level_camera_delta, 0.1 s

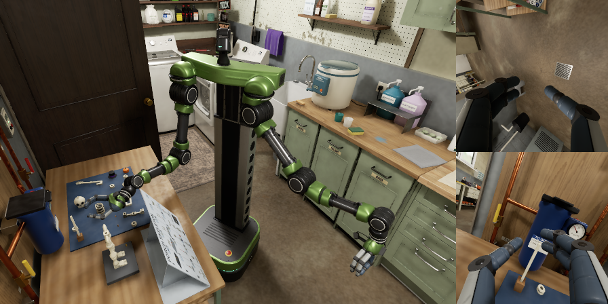R -603 877 828, -80 -12 -59, -47 -48 74, 28, tips 0 -23 145, 12 22 146, -12 22 146. L 542 962 604, -46 78 -43, 73 60 32, 40, tips 0 29 146, 12 -28 147, -12 -28 147. Base. Camera 1069, 1 55 83, 100 -2 0

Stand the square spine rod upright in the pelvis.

R480523511475513460499t500500500m500500500 L500500500500500500501t500499500i500500500m500500500 B500500500
